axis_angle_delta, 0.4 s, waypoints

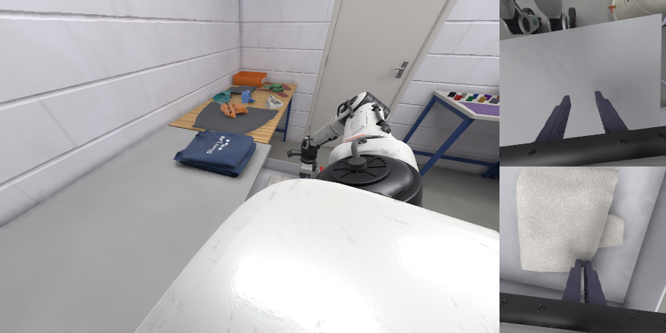R 156 -718 701, -2 6 -100, 18 -98 -7, 7. L 399 286 969, 0 0 -100, -14 99 0, 50. Base. Head -62 40. Camera 110 -75 1337, 36 -68 -64, -88 -47 0

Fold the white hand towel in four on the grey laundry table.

right position: -0.1 0.4 -0.1; rotation: 0.87 0.49 -0.02 0.5; gripper: 0.8
left position: 0.0 0.0 0.0
base: 0.0 0.0 0.0
